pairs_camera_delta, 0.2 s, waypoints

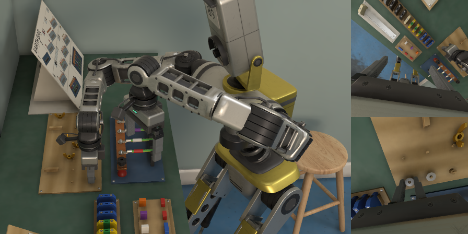R -262 183 1665, -5 81 58, -11 -58 81, 23. L -81 66 1347, -4 81 58, -59 -49 64, 110. Base. Camera 1152, 4 -81 -58

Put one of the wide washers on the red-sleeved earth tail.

R: position x=+26 y=-59 z=-12 grip=-22 | L: position x=+0 y=+0 z=+0 | base forward=+0 left=+0 turn_left=+0.0
